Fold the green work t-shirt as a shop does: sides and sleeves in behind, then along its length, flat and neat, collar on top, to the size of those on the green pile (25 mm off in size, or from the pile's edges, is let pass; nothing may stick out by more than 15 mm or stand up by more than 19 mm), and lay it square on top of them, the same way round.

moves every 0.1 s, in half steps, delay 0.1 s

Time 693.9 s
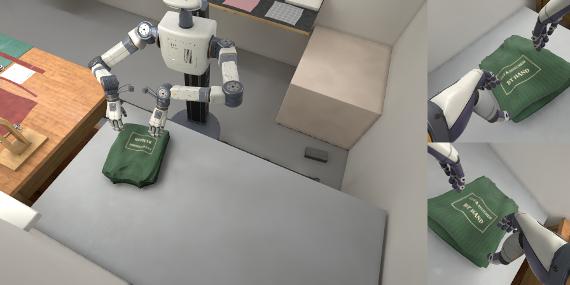C557 R393785464510599511500511401070t515504624i521589625m504589625r487590621l473589609e347767548 L437785456494599513534489593070t515496624i521411625m504411625r487410622l472409609e532728466

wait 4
R498508496498498498500 L492508514500504500500
R496516492498494498500 L485514526502508502500
R492522490498492496500 L479522541504512504500
R492524490498490496500 L477522545504512504500
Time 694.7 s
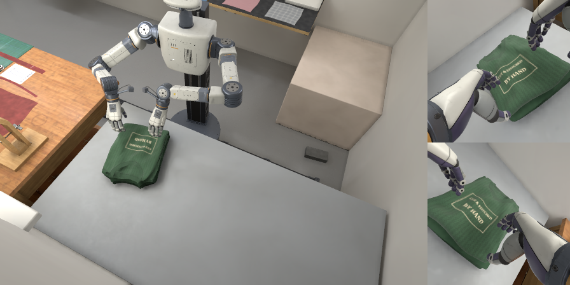C557 R392787463511599511503510401070t515504624i521589625m504589625r487590621l473589609e347768549 L435787460493599515538489592070t515496624i521411625m504411625r487410622l472409609e531730465

R492526490498490496500 L475524549504514504500
R490526488498490496500 L473524547504514504500
R490522488498490496500 L477522543504512504500
R494520490498492496500 L481520535504510502500e482512501
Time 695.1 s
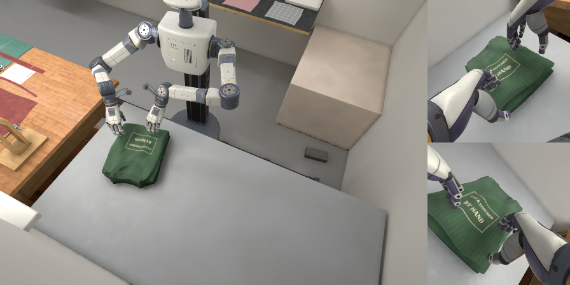C557 R390792461513599510510509401070t515504624i521589625m504589625r487590621l473589609e347770550 L430792469492598518547487588070t515496624i521411625m504411625r487410622l472409609e527734465

R498518496 L491518520502506502500e490504500
R498520498498498500500 L496520510
R498524502 L500526504
R498522500 L500524502
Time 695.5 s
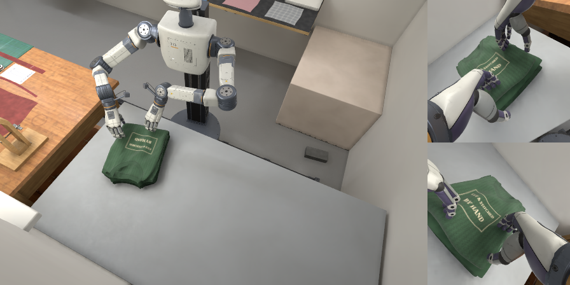C557 R390797460514599510513508401070t515504624i521589625m504589625r487590621l473589609e348771552 L428796473492598520550487586070t515496624i521411625m504411625r487410622l472409609e526736465

R498522500 L500524502
R498518500 L500520502
R500512500 L500514502
hold
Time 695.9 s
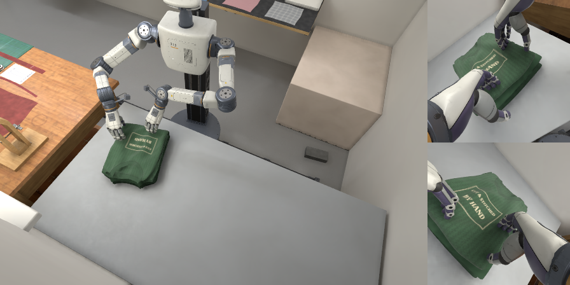C557 R389800460514599509513508401070t515504624i521589625m504589625r487590621l473589609e348772553 L428801474492598520550487586070t515496624i521411625m504411625r487411622l472409609e525739465

Lm500499501
Lr500499499
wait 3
R500502500
R500504500 L500502500
Rr500500501 L500504500r500501501
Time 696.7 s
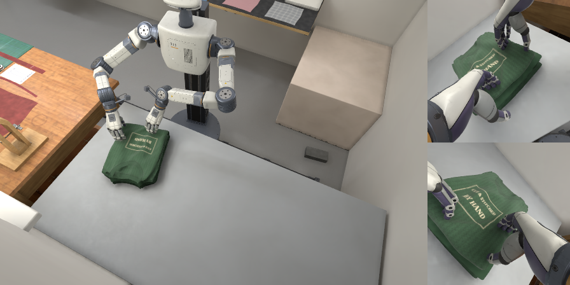C557 R389801460514599509513507401070t515504624i521589625m504589625r487590621l473589609e348773553 L428801474492598520550487586070t515496624i521411625m504411626r487410621l472409609e525739465

R500506500 L500506500
L500506500
R502506500
Rr500500499
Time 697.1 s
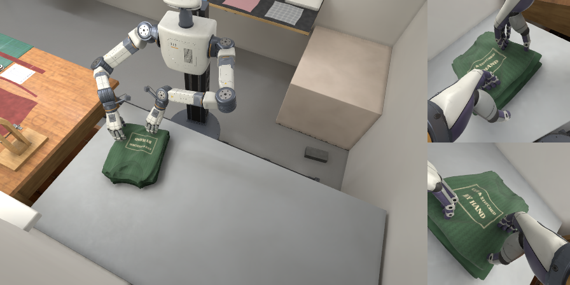C557 R389802460514599509513507401070t515504624i521589625m504589625r487590622l473589609e348773553 L428802474492598520550487586070t515496624i521411625m504411626r487410622l472409609e525739465

R500504502 L500502500
R500504500 L500504500r500500499
R500504500
R500504500
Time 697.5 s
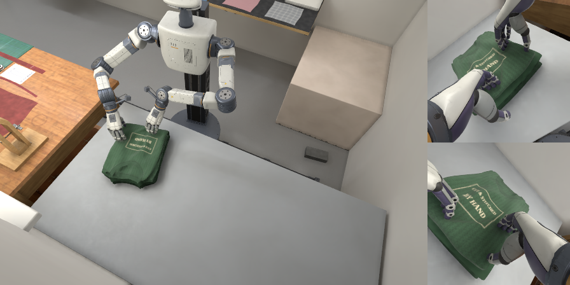C557 R390802460514599509513507401070t515504624i521590625m504590625r487590621l473589609e348773553 L428802474492598519550487586070t515496624i521411625m504411626r487411621l472409609e525740465

L500502500r500499500
R500504500i499499500
hold
Rm500499501 L498502500m500500499
R500502500
Lr500500501
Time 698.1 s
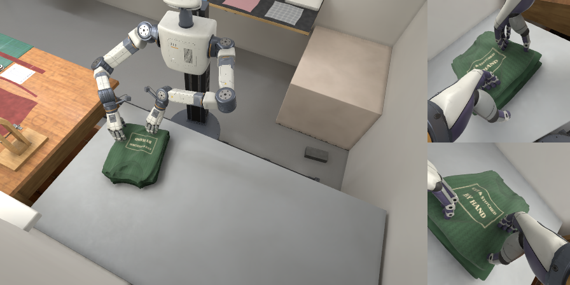C557 R390803460514599509513507401070t515504624i520589625m504589625r487590621l473589609e348773553 L428802474492598519550487586070t515496624i521411625m504411625r488410621l472409609e525740466

L500502500
Ri500499501m501500500
R500500500i501499501 L500500500m500500501
R500490500 L500490500
R500478500 L500478500
R500472500 L500470500
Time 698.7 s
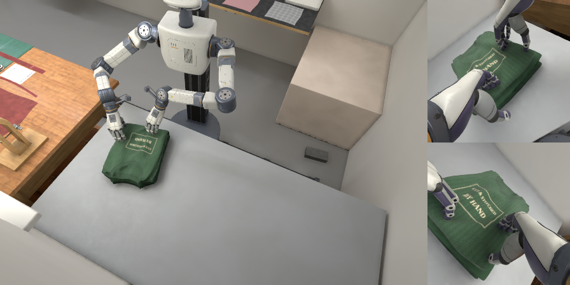C557 R390801460514599509513507401070t515504624i521589626m505589626r487590621l473589609e348773553 L428801474492598520550487586070t515496624i521411625m504411625r488410622l472409609e525739465

R500470500i500500499m499500499 L500468498
R502472504500502500500 L506472486498498498500
R504474506502506502500 L513476472498492498500
R506472508502510504500 L521474457496488498500
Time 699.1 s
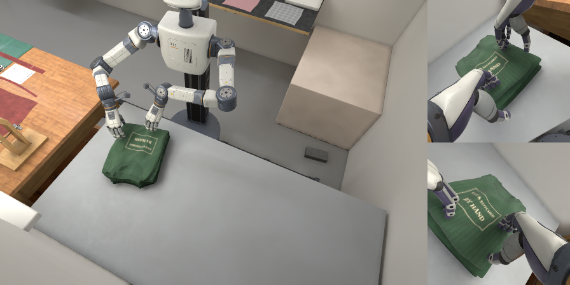C557 R390796461514599509512508401070t515504624i521589625m504589625r487590621l473589609e347771552 L429795472492598519549487586070t515496624i521411625m504411625r488410622l472409609e527736465

R510468510502510504500 L525470449496488496500
R510468510502510504500e500494492 L527470447496488496500e518472501
R508468510502510504500e500488488 L525470449496486496500
R508472510502510504500 L523472455496486496500
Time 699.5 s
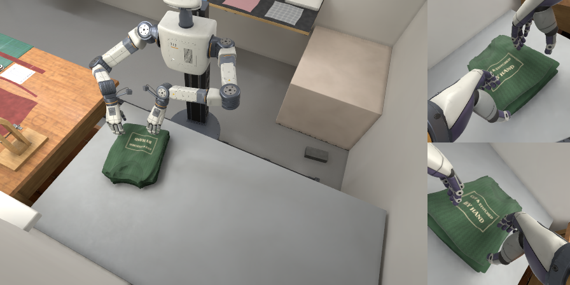C557 R392789462512599510505509401070t515504624i521589625m504589625r487590621l473589609e347769550 L434789462493599515540489591070t515496624i521411625m504411625r488410622l472409609e531731465

R506476508502508502500 L519476463498490496500
R504486504 L511488480
L504496492
hold
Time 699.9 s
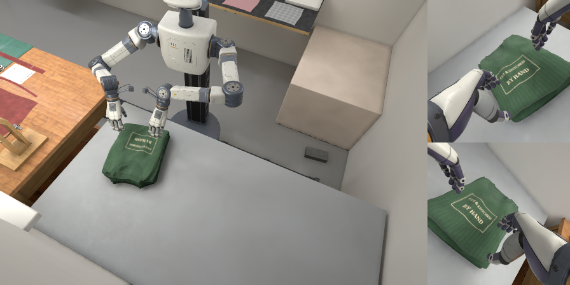C557 R393785464511599510500510401070t515504624i521589625m504589625r487590621l473589609e347767548 L437785456494599514535489593070t515496624i521411625m504411625r488410622l472409609e532729466

hold
hold
L505510518500500502500
L511518538502500502500
L516526554504502502500
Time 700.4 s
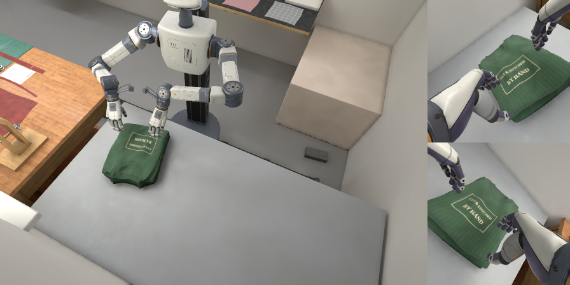C557 R393785464511599510500510401070t515504624i521589625m504589625r487590621l473589609e347767548 L438787458493599514535489593070t515496624i521411625m504411625r488410622l472409609e533730466

L518528558504504504500
L516530558504504504500e514516502
L513524546504502502500
L507522528
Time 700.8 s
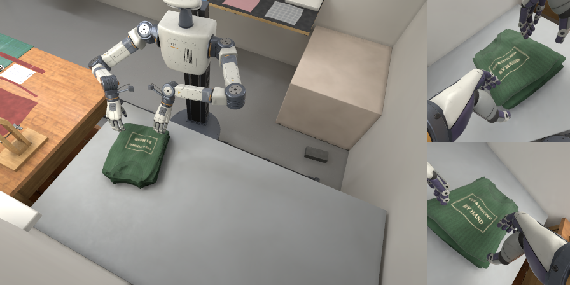C557 R393785464511599510500510401070t515504624i521589625m504589625r487590621l473589609e347767548 L441792470491598517537488592070t515496624i521411625m504411625r488410622l472409609e536733466

L502522512502500500500
R500500500 L500524504
L502526502
L502528502
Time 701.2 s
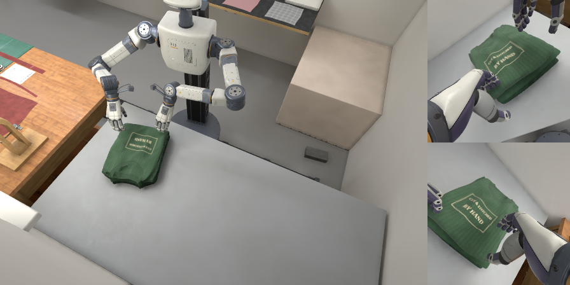C557 R393785464511599510500510401070t515504624i521589625m504589625r487590621l473589609e347767548 L442797472491598518537487592070t515496624i521411625m504411625r488410622l472409609e536736466

L500528502
L500524502
L500520500
L500512500r500500499
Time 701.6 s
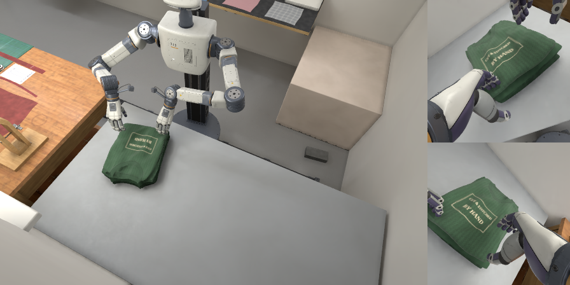C557 R393785464511599510500510401070t515504624i521589625m504589625r487590621l473589609e347767548 L442802473491598518537487592070t515496624i521411625m504411625r488410622l472409609e536739466

Li499500500
hold
Lm500499500
hold
L500500500
L500484498m500498500
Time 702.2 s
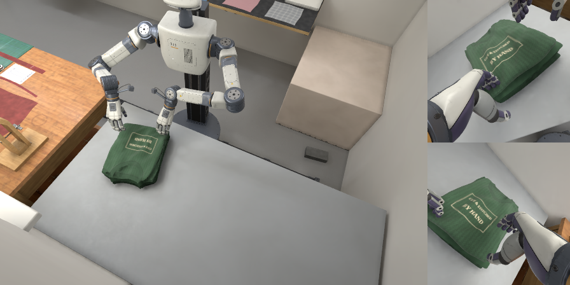C557 R393785464511599510500510401070t515504624i521589625m504589625r487590621l473589609e347767548 L442802473491598517537487592070t515496624i521411625m504411625r488411621l472409609e536740466

L500466494r500499501e506474498
L501456480e506468500
L501456466m499500500e514468500
L501470452m500501500
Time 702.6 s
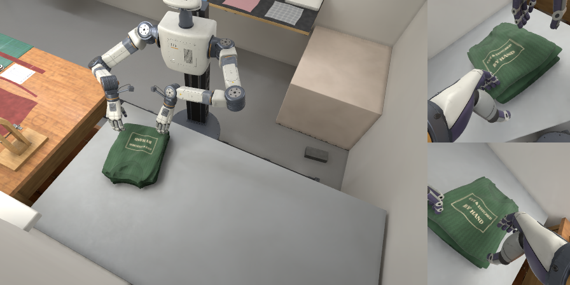C557 R393785464511599510500510401070t515504624i521589625m504589625r487590621l473589609e347767548 L442796470491598518537487592070t515496624i521411625m504410625r488409622l472409609e537734466

L498492444r500501500
L499516452
L499534470
L500536488
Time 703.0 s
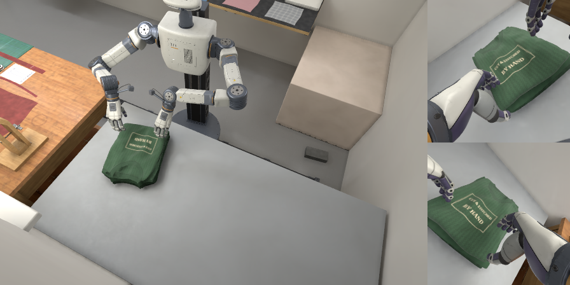C557 R393785464511599510500510401070t515504624i521589625m504589625r487590621l473589609e347768548 L442796460492598518537486592070t515496624i521411625m504411625r488410622l472409609e538736466

L500532496
L500526500
L500520500
L500512500
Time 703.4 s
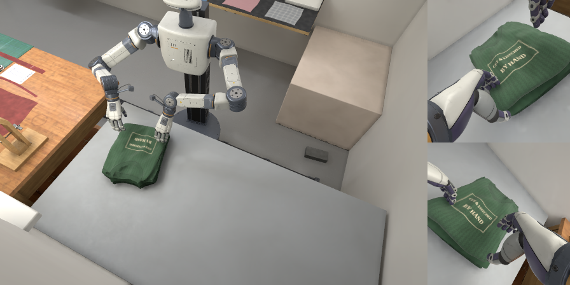C557 R393785464511599510500510401070t515504624i521589625m504589625r487590621l473589609e347768548 L442802459491598518537487592070t515496624i521411625m504411625r488410622l472409609e538739466

hold
hold
L500498500
L498482500r500500499e500486500
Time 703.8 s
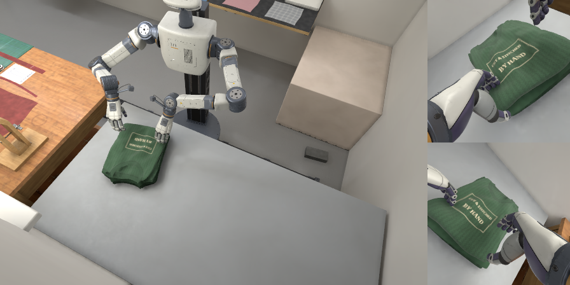C557 R393785464511599510500510401070t515504624i521589625m504589625r487590621l473589609e347768548 L442802459491598518537487592070t515496624i521411625m504411625r488410622l472409609e538739466

L498464498e500474498
L494462496e496474498
L492470494498498498500
L488466490496498498500r500500501
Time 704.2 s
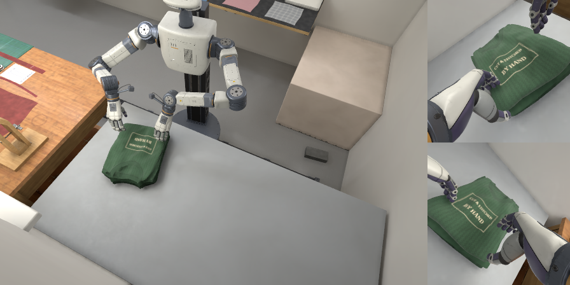C557 R393785464511599510500510401070t515504624i521589625m504589625r487590621l473589609e347767548 L440795458491598517537487592070t515496624i521411625m504411625r488410621l472409609e537735466

L490468492496498498500
L488464492496498498500
L488464492496498498500
L490468492496498498500
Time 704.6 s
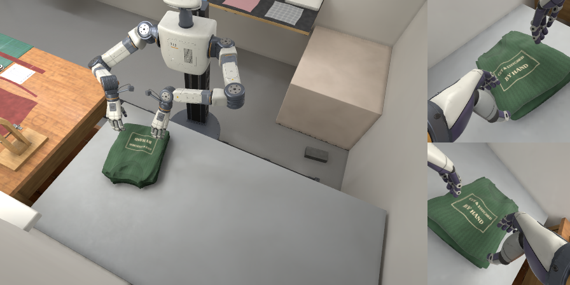C557 R393785464511599510500510401070t515504624i521589625m504589625r487590621l473589609e347767548 L438789457493599514535489593070t515496624i521411625m504411625r488410622l472409609e534731466

L492474494498498498500
L496486496
hold
hold
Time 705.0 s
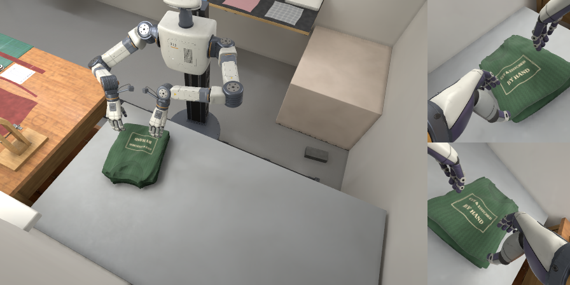C557 R393785464511599510500510401070t515504624i521589625m504589625r487590621l473589609e347767548 L437785456494599513534490593070t515496624i521411625m504411625r488410622l472409609e532729466

hold
R496496484498500502500 L495496482496500500500
R491494466494502502500 L493494464494500500500e496490500
R489490448492502502500 L491490448492498500500
R486490440490502502500 L490490440490498502500
